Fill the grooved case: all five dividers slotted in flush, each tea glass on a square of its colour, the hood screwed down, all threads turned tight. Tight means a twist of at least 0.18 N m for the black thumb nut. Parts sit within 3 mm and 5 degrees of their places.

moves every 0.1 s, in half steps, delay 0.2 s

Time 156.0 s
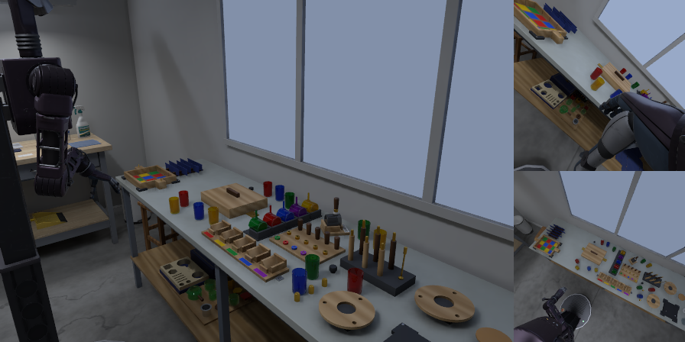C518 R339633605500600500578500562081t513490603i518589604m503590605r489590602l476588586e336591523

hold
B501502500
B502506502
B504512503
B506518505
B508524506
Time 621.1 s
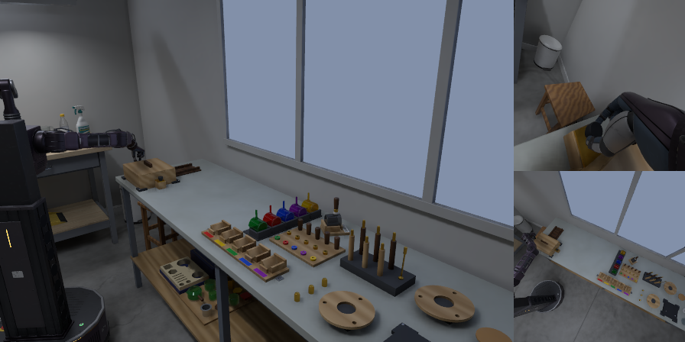C518 R307659814500600500532500595012t513522604i513555605m506538553r491536547l482535543e314603726

R498506498500506500500
R498504498500512500500
R498500498500518500500
R498498498500524500500
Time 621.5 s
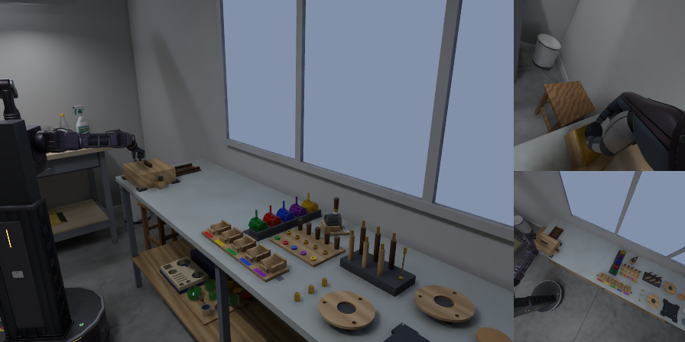C518 R307661814500600500535500594012t513522604i513556605m506538553r491536547l482535543e314604726

R498498498500526500500
R498498498500526498500
hold
R498498498500506500500
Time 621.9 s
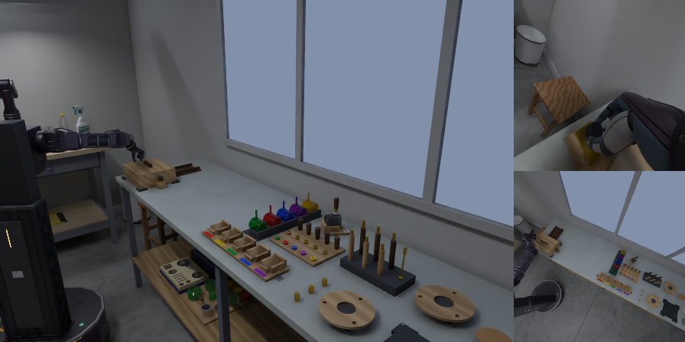C518 R307661814500600500551500586012t512522604i513556605m506538553r491536547l482535543e311604728

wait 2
Rt501508498i501492498m500500501r500500501l500500501
Rt500496500i500504500m500500502
Rt498495500i501505500r500499502l500499502
R498500498t493497500i506503500m500500502r500499502
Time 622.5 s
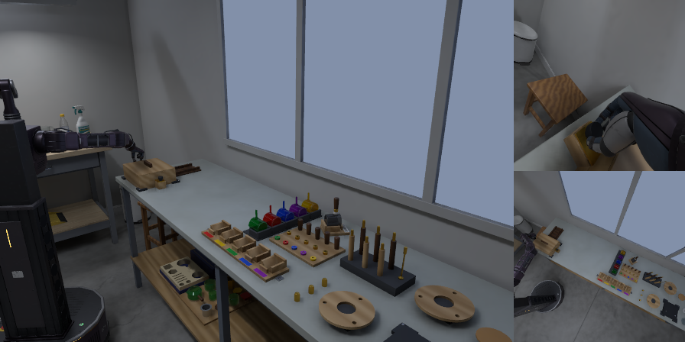C518 R307661814500600500554500584013t512521604i513556605m506538554r491536547l482535543e311604729

Rt488502500i512498500m500500502l501499502
Rt486507500i514493500m500500502r500500502
Rt491508500i509492500
Rt500510500i501490499m500500501l500500501
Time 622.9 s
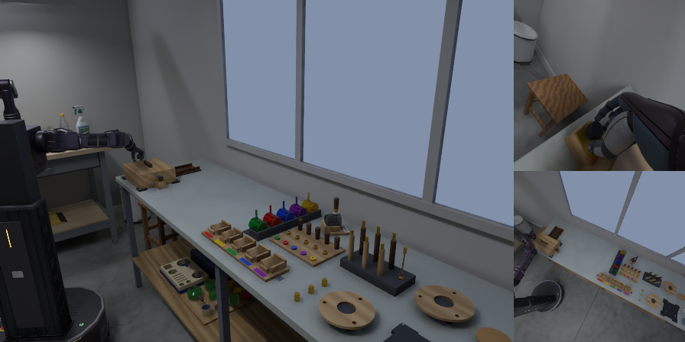C518 R307661814500600500554500584016t503519604i521558605m506537556r492535550l482534545e311604729

Rt509513499i494487497m500500501
Rt512515498i491485495
Rt513510499i493489496m500500501r500500501
Rt513509499
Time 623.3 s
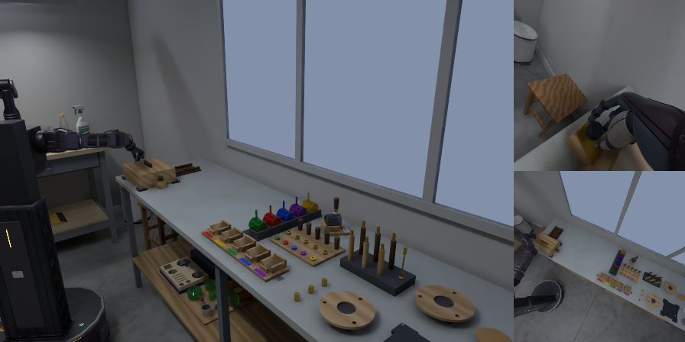C518 R307661814500600500554500584003t499528604i526549605m506537558r492535551l482534546e311604729

Rt514510498i494489495
Rt514511497
Rt513513496i493488494
Rt513514495i494487494
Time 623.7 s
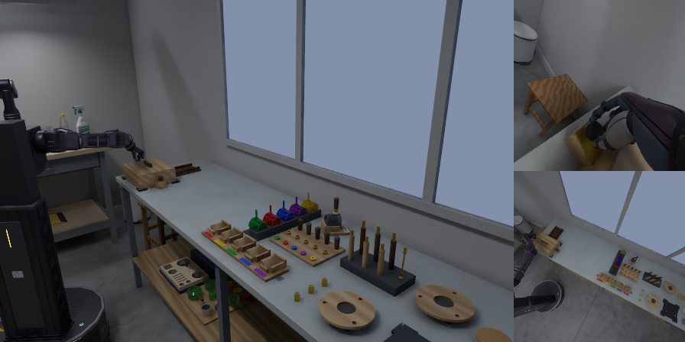C518 R307661814500600500554500584007t502525605i523551605m506537558r492535552l482534546e311604729

Rt513515494i495486494
Ri497485494m500500501l501500501
Rt510517494
Rt503499500i497501500
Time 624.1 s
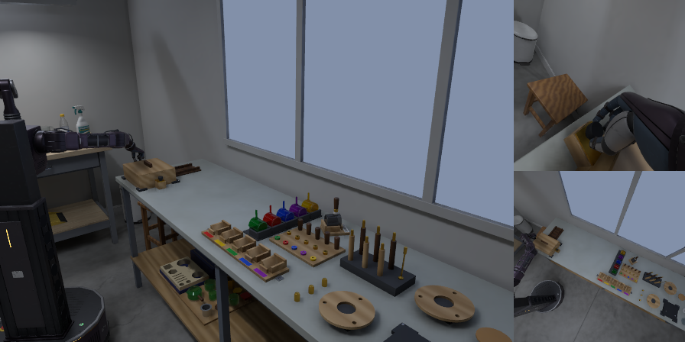C518 R307661814500600500554500584012t509522604i516555605m506537558r492535552l482534546e311605729

Rt502496500i498504500
Rt500496500i499505500
Rt496497500i503503500
Rt489501500i510499500
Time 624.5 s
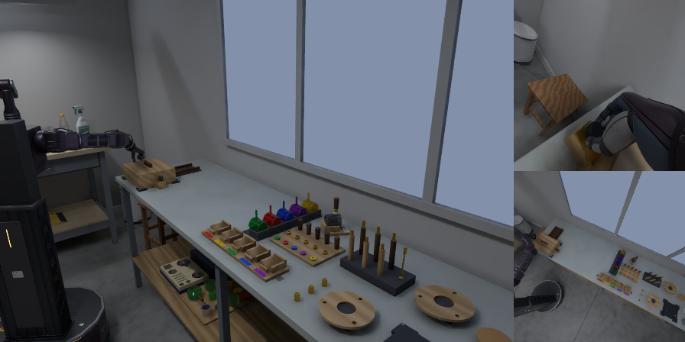C518 R307661814500600500553500584016t513519604i512558605m506537559r492535552l482534547e311604729

Rt485505500i514494500
Rt486508500i512492500
Rt495509500i505491499
Rt505513499i497488497
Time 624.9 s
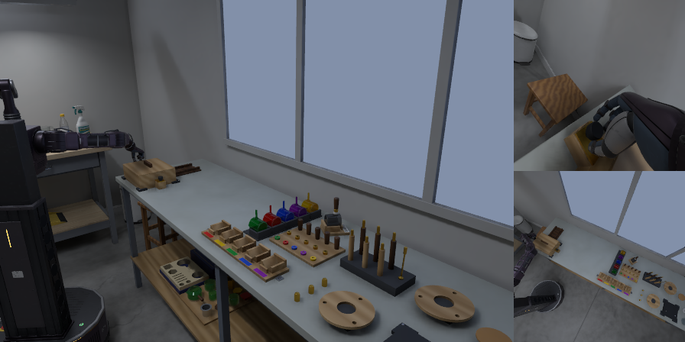C518 R307661814500600500554500584014t501520604i524557605m506537559r492535552l482534547e311604729

Rt512516498i492485495
Rt514510499i493489496
Rt513508499
Rt512508498i493490495
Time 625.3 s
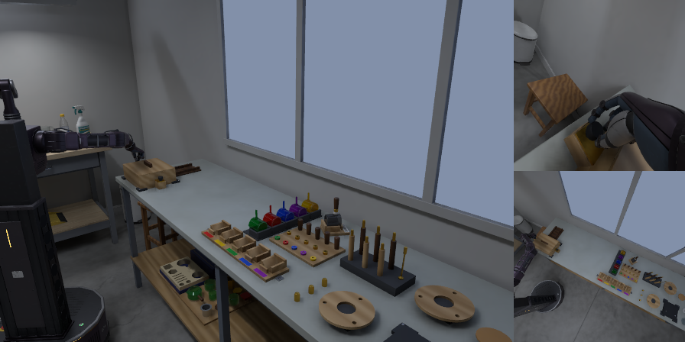C518 R307661814500600500554500584002t499529604i525549604m506537559r492535552l482534547e311604729

Rt512509497
Rt512511496i493489494
Rt513513495
Ri495487495
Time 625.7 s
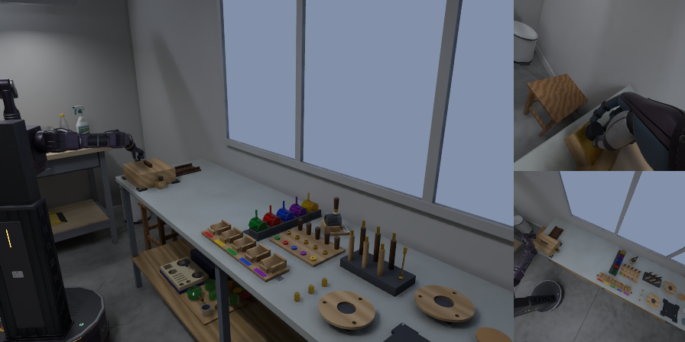C518 R307661814500600500554500584007t503525604i522552605m506537559r492535552l482534547e311604729

Rt511516495i496486495
Rt510517494
Rt504500499i497501500
Rt502497499i498503500
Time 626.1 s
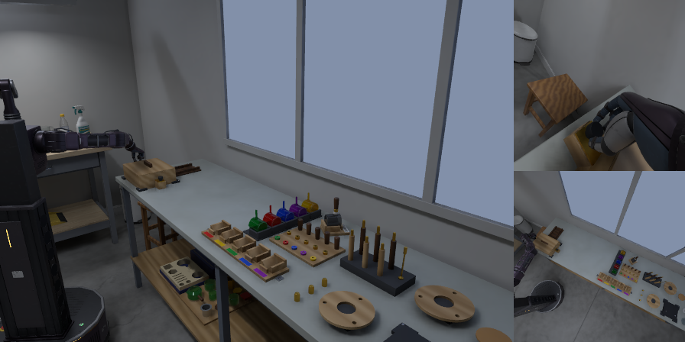C518 R307661814500600500554500584012t510522604i515555605m506537559r492535552l482534547e311604729

Rt501496500i499505500
Rt499497500i501503500
Rt492499500i507501500
Rt486503500i513496500
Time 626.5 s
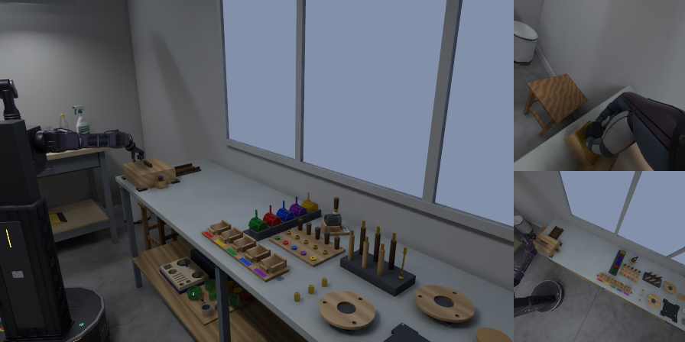C518 R307661814500600500554500584017t513519604i512559605m506537559r492535552l482534547e311604729

Rt485507500i514493500
Rt491509500i509492499
Rt501511499i500490498
Rt510514499i493486496
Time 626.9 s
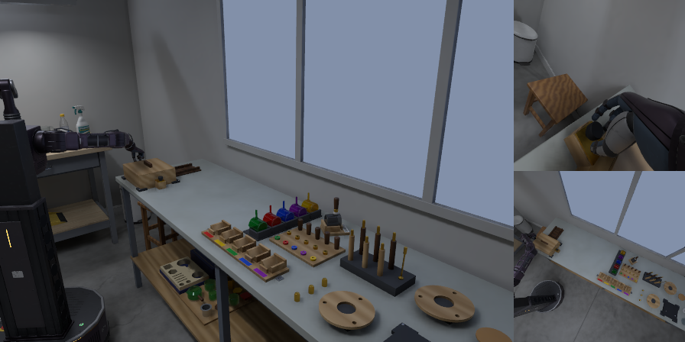C518 R307661814500600500554500584012t498522604i526555605m506537559r492535552l482534547e311604729

Rt512515498i491485495
Rt513509499i493489496
Rt513509499
Rt514510498i494489495
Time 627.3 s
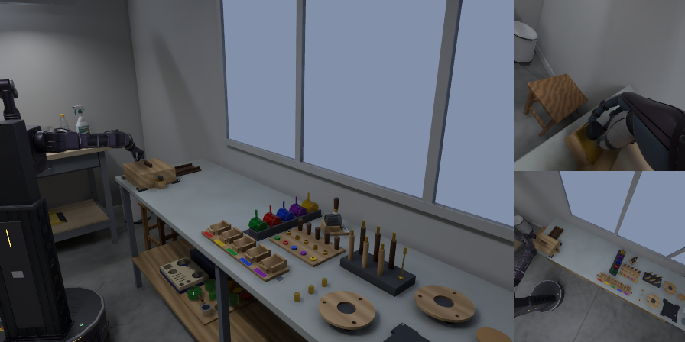C518 R307661814500600500554500584003t499528604i525549605m506537559r492535552l482534547e311604729

Rt514512497i494489495
Rt514513495i493488494
Ri493487494
Rt513515494
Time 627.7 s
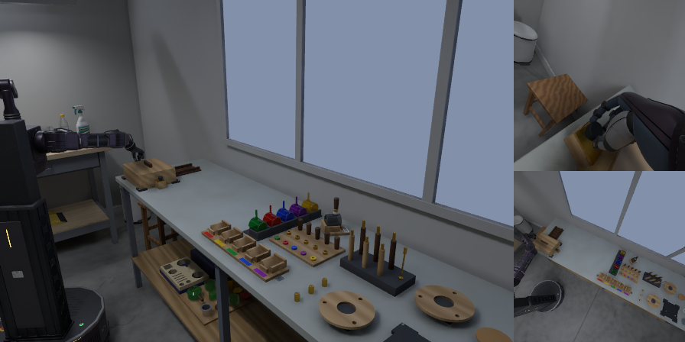C518 R307661814500600500554500584008t503524604i522552605m506537559r492535552l482534547e311604729

Ri497485495
hold
Rt502499500i498502500
Rt500496500i499505500
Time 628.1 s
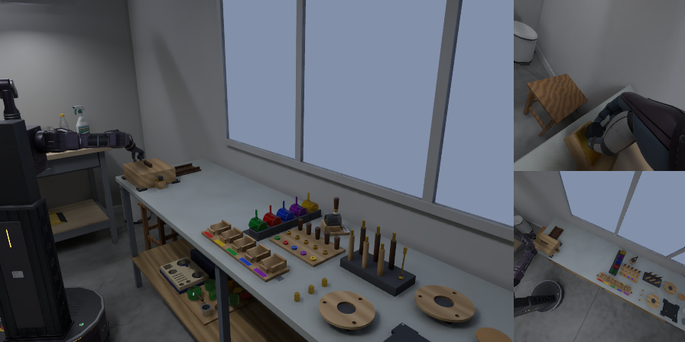C518 R307661814500600500553500584012t512521604i513555605m506537559r492535552l482534547e311604729

Rt499496500
Rt495498500i505502500
Rt488501500i511498500
Rt485506500i515494500
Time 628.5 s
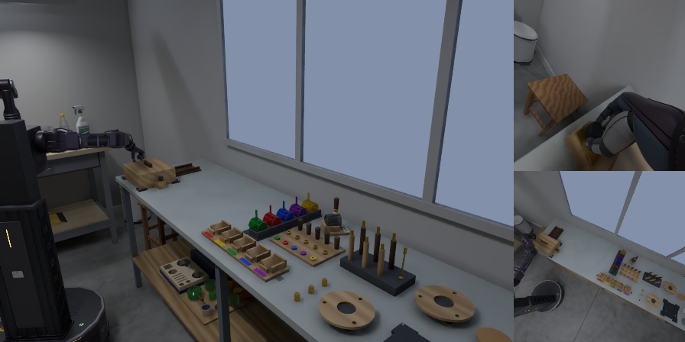C518 R307661814500600500554500584018t512518604i512560605m506537559r492535552l482534547e311604729

Rt488508500i511492500
Rt497510500i503491499
Rt507513499i495487497
Rt512515498i491485495
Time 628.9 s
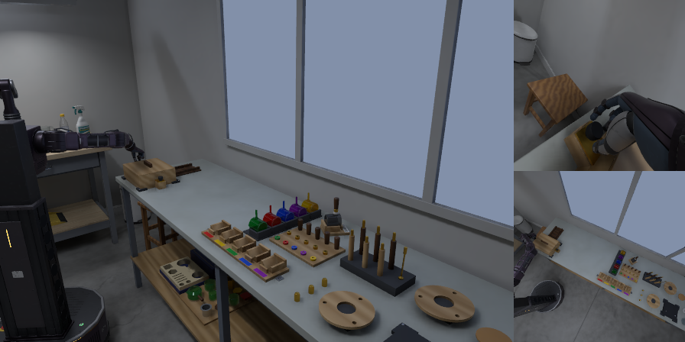C518 R307661814500600500554500584010t497523604i528554605m506537559r492535552l482534547e311604729

Rt513509499i493489496
hold
Rt513510498
Rt513511497i494489495
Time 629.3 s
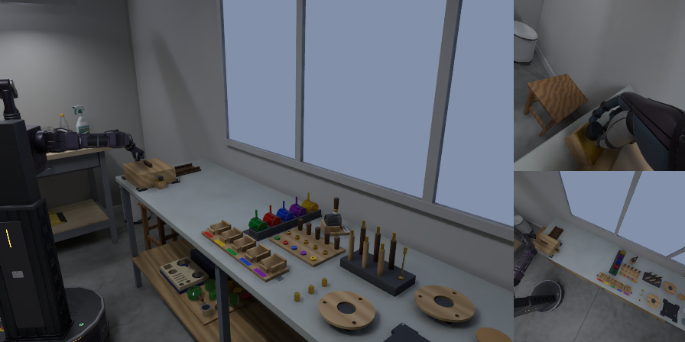C518 R307661814500600500554500584004t500527604i524550605m506537559r492535552l482534547e311604729

Rt513512496i493488494
Rt513513495
Rt513515494i495486494
hold
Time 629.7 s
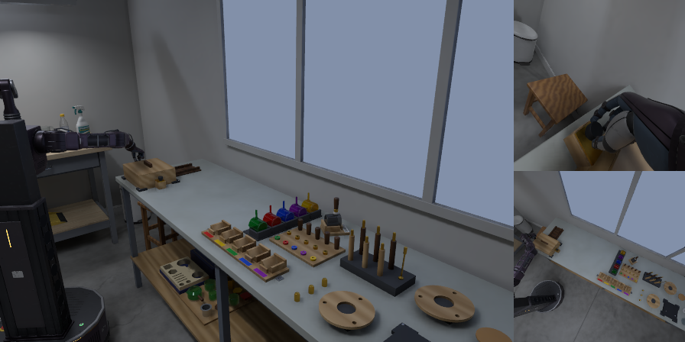C518 R307661814500600500554500584010t505523605i519553605m506537559r492535552l482534547e311604729

Ri498485495
Rt503500500i497501500
Rt502497500i498504500
Rt501496500i499505500
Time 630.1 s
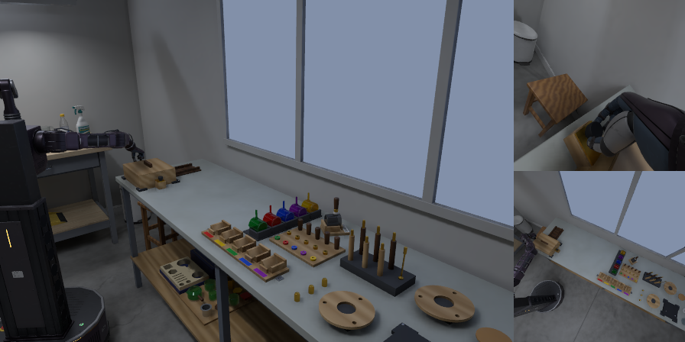C518 R307661814500600500554500584012t512522604i513555605m506537559r492535552l482534547e311605728

Rt498497500i503503500
Rt491500500i509500500
Rt485504500i513495500
Rt485507500i513493500
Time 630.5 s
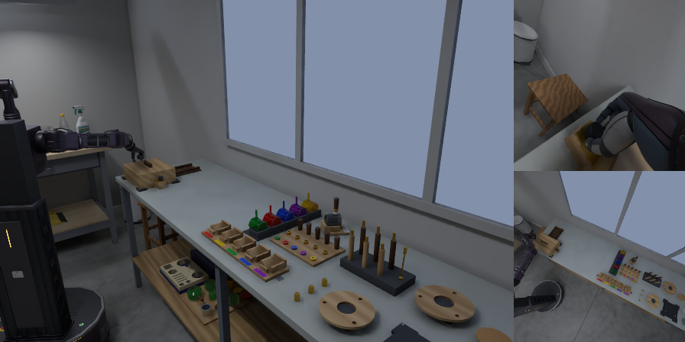C518 R307661814500600500554500584018t512518604i514560605m506537559r492535552l482534547e311604729

Rt493509499i507492499
Rt503512499i498489498
Rt511515498i492485495
Rt512514498i492485495
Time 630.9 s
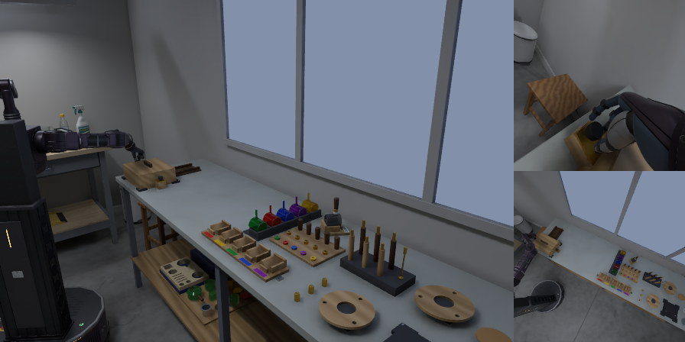C518 R307661814500600500554500584007t497525604i528552605m506537559r492535552l482534547e311604729

Rt514509499i494489496
Ri494489496
Rt514510498i493489495
Rt513512496i492489494
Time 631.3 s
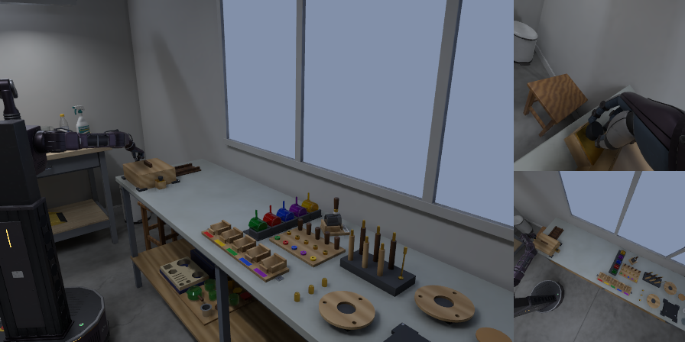C518 R307661814500600500554500584004t500527604i525549605m506537559r492535552l482534547e311604729

Rt513513495
Rt513514495i493487494
Rt512516495
Rt511517495i497485495
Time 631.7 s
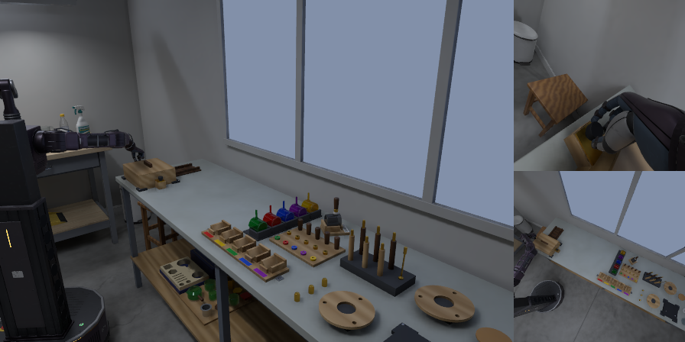C518 R307661814500600500553500584009t504523604i520553605m506537559r492535552l482534547e311604729

Ri500485495
Rt502498499i498503500
Rt501495499i499505500
Rt498496500i500504500
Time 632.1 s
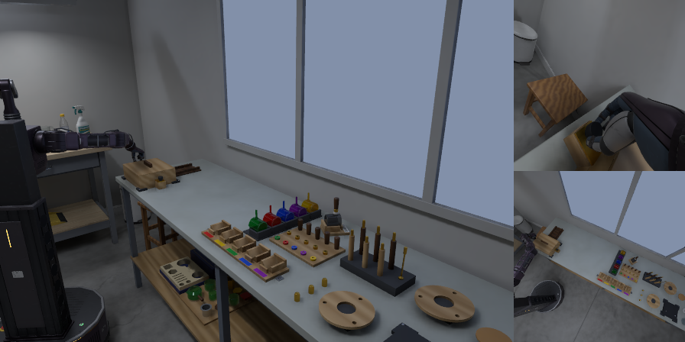C518 R307661814500600500554500584012t513522605i513556605m506537559r492535552l482534547e311604728

Rt493498500i506502500
Rt487503500i512497500
Rt485507500i514494500
Rt490509500i510492500
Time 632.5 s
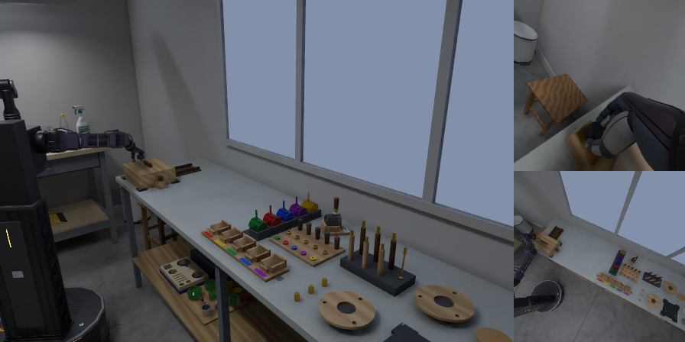C518 R307661814500600500554500584019t509517604i516560605m506537559r492535552l482534547e311604729

Rt499510500i502490499
Rt508514499i494487497
Rt512515498i491485495
Rt514510499i493489496
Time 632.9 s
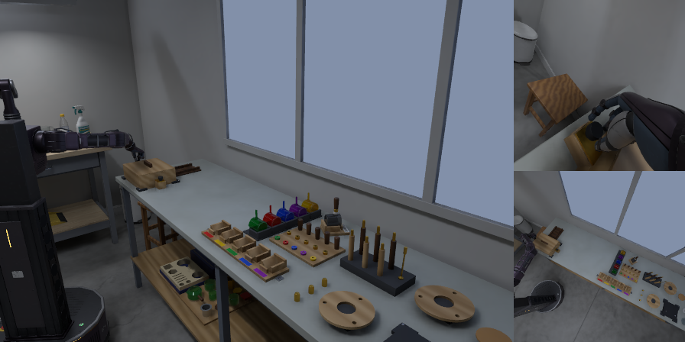C518 R307661814500600500554500584004t498527604i527550605m506537559r492535552l482534547e311604729

hold
Rt514510498i494489495
Rt513511496i493489494
Rt513513496i493488494
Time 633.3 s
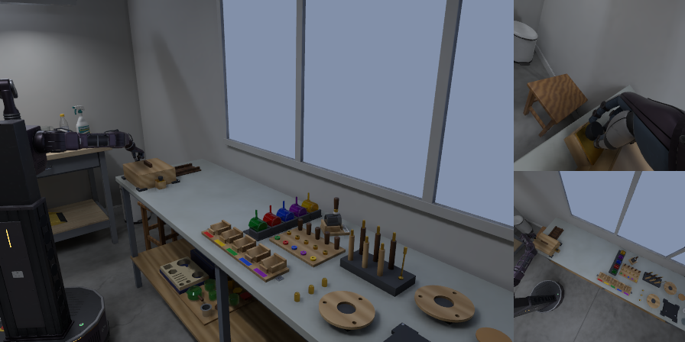C518 R307661814500600500554500584005t501526605i524550605m506537559r492535552l482534547e311604729

Rt513514495i494487494
Ri496486494
Rt511517494
Ri499485495
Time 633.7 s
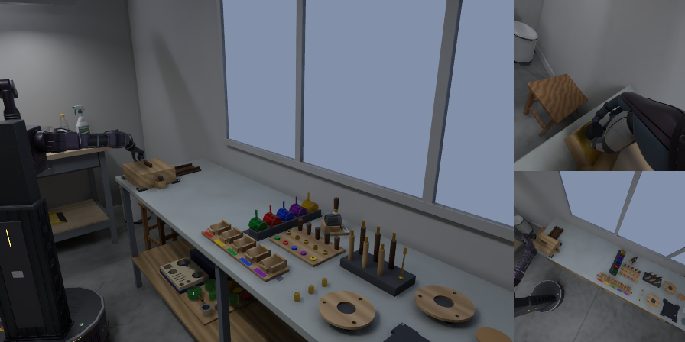C518 R307661814500600500554500584011t507522605i517554605m506537559r492535552l482534547e311604729

Rt503499499i498501500
Rt502496499i498504500
Rt501496500i499504500
Rt496497500i503503500
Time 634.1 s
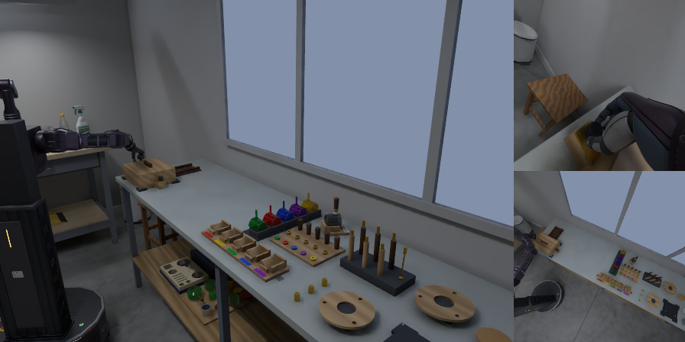C518 R307661814500600500554500584014t512521604i513557605m506537559r492535552l482534547e311604729

Rt489501500i510499500
Rt485505500i514495500
Rt486508500i512493500
Rt495509500i505491499
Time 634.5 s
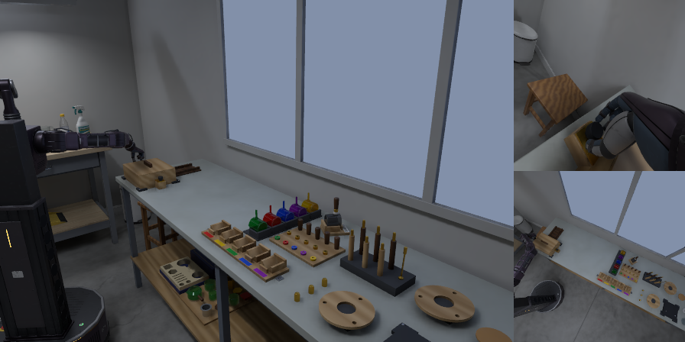C518 R307661814500600500554500584018t506518604i519559605m506537559r492535552l482534547e311604729

Rt505513499i497488497
Rt512515498i492485495
Rt514510499
Ri493489496
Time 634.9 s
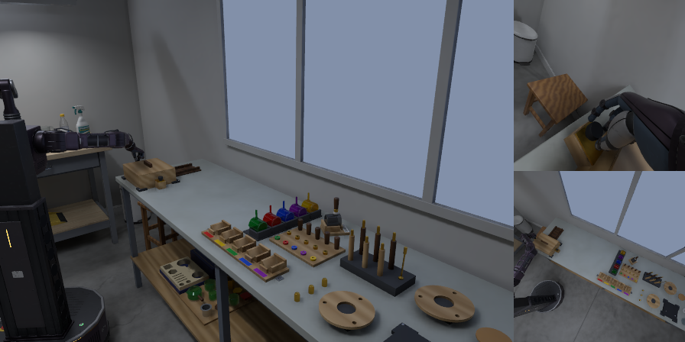C518 R307661814500600500554500584003t499527604i526549604m506537559r492535552l482534547e311604729

Rt513510498
Rt513511497i493489495
Rt513512496i493488494
Rt513514495i493488494
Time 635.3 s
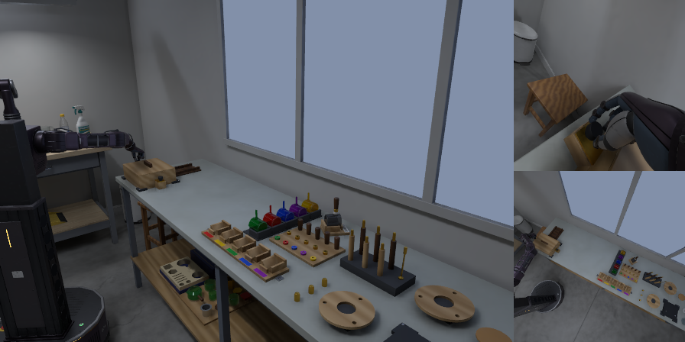C518 R307661814500600500554500584006t502525604i524550605m506537559r492535552l482534547e311604729

Rt513515495
Ri495486495
Rt510517494
Rt504500499i497501500
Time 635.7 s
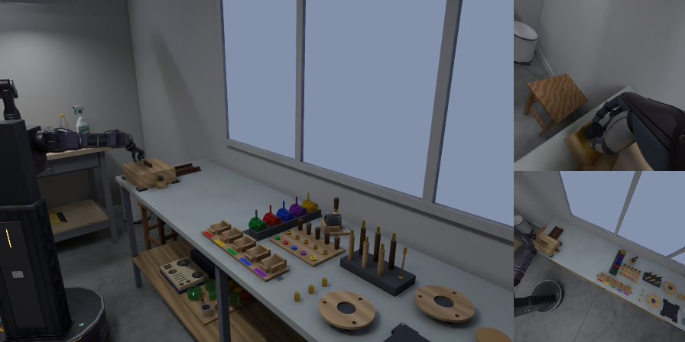C518 R307661814500600500554500584011t508522604i517554605m506537559r492535552l482534547e311604729

Rt501498499i499503500
Rt500496500i499505500
Rt498497500i501503500
Rt491499500i507501500
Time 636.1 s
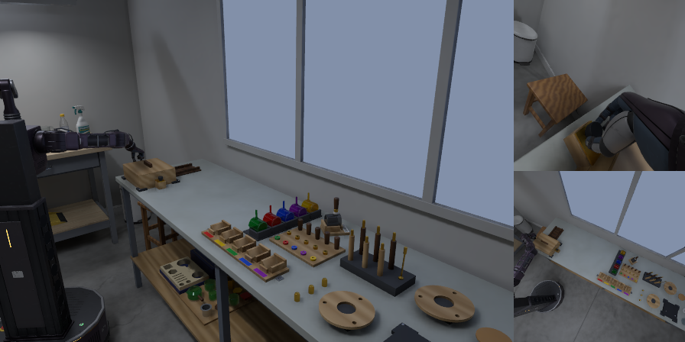C518 R307661814500600500554500584015t513520604i512557605m506537559r492535552l482534547e311604728

Rt486503500i513496500
Rt485507500i514493500
Rt491509500i508492499
Rt501511500i500490498
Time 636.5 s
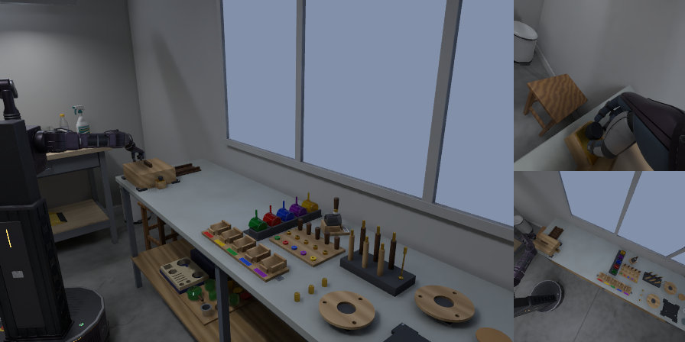C518 R307661814500600500554500584016t502519604i522558605m506537559r492535552l482534547e311604729

Rt510515499i494486496
Rt513515498i492485495
Rt513509499i493489496
Rt513509498
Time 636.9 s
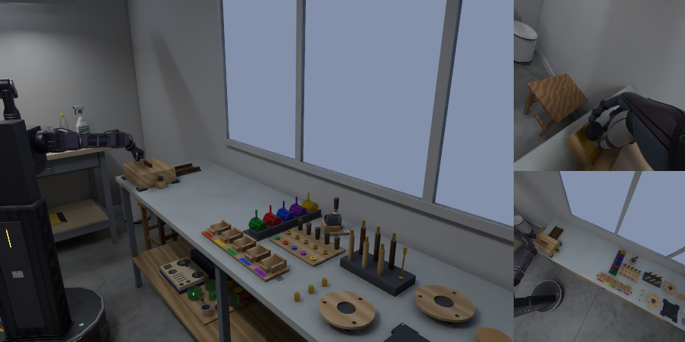C518 R307661814500600500554500584003t499528604i526549604m506537559r492535552l482534547e311604729

Rt514510498i493489495
Rt513512497i493489495
Rt514513495
Ri494487494
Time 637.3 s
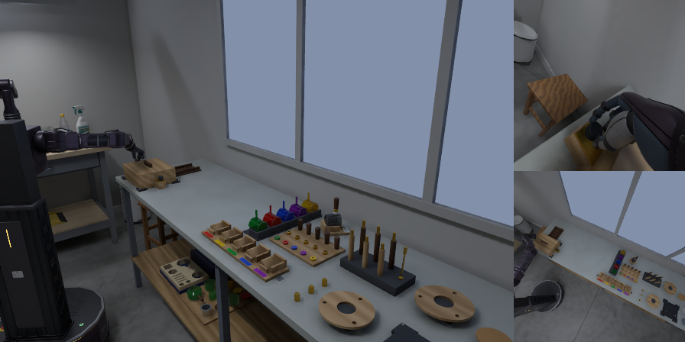C518 R307661814500600500554500584007t502525605i523551605m506537559r492535552l482534547e311604729

Rt513516494
hold
Ri500485495
Rt503499500i498502500
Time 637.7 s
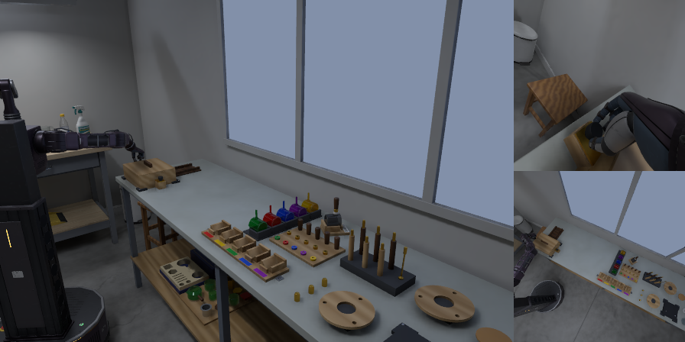C518 R307661814500600500554500584012t510522604i515555605m506537559r492535552l482534547e311604728

Rt502496500i498505500
Rt500496500
Rt495498500i504502500
Rt488501500i511498500
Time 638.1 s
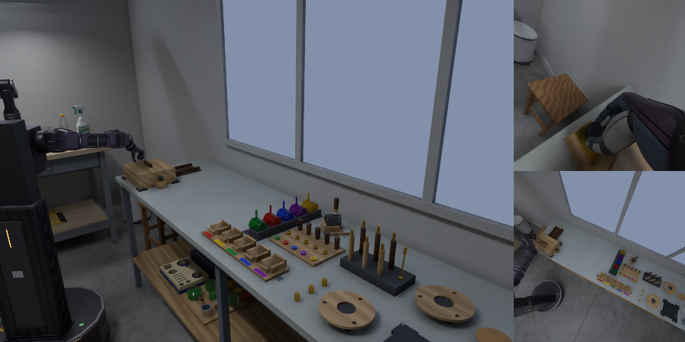C518 R307661814500600500553500584016t513519604i513559605m506537559r492535552l482534547e311604729

Rt485506500i515494500
Rt488508499i511492499
Rt497510499i503491499
Rt507513499i495488497
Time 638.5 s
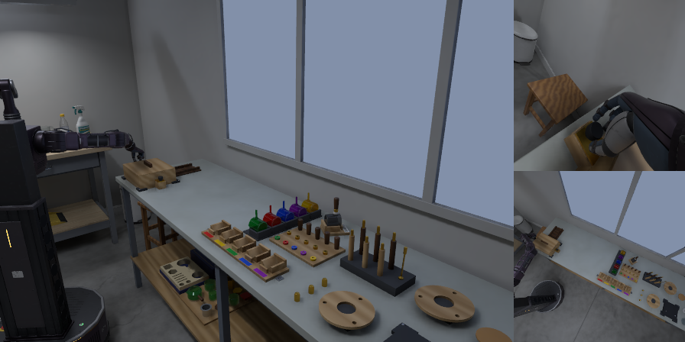C518 R307661814500600500554500584014t500521605i525556605m506537559r492535552l482534547e311604729

Rt512515498i492485495
Rt514510499i493489496
hold
Rt513510498
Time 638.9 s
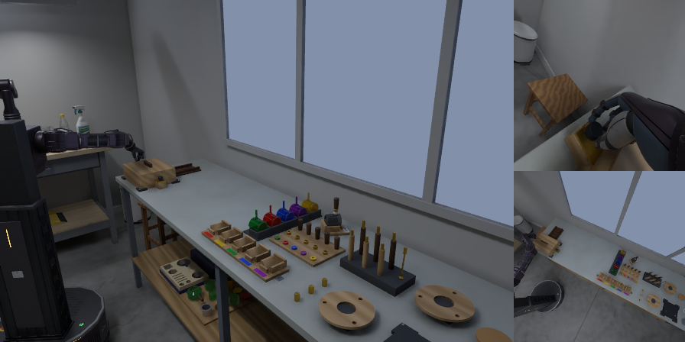C518 R307661814500600500554500584003t499527604i526549604m506537559r492535552l482534547e311604729

Rt513511497i493489495
Rt513513496
R498500498t513514495i493488494
R498500498t512516494
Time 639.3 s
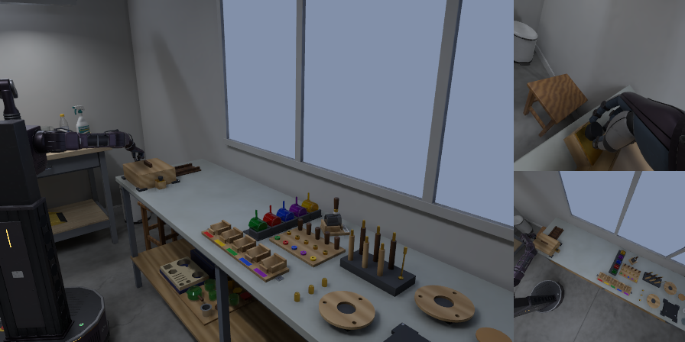C518 R307661814500600500554500584008t503524604i522552605m506537559r492535552l482534547e311604729

Rt511517494i496486494
Ri498485495
Rt504500500i497501500
Rt502497499i499504500
